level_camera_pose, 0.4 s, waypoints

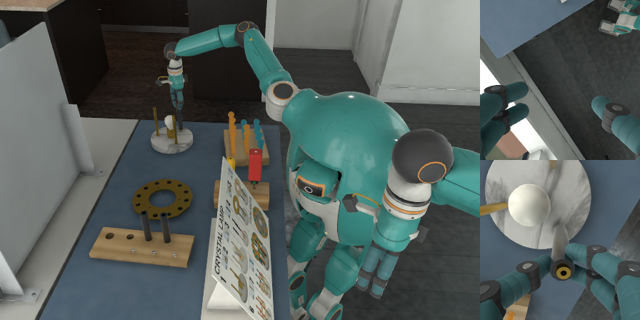R -247 776 1414, 0 100 3, -40 -3 92, 11, tips 0 -15 145, 12 13 146, -12 13 146. L 239 520 391, 0 100 -1, 58 1 82, 60, tips 0 39 145, 12 -38 146, -12 -38 146. Base. Camera 933, 1 60 80, 100 -2 0
R438694604500600503460497592011t500500500i500500500m500500500 L560630348500600499558501582060t500500500i500500500m500500500 B500500500

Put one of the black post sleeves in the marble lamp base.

R438696603500600503460497592000t500505498i500496499m500496499
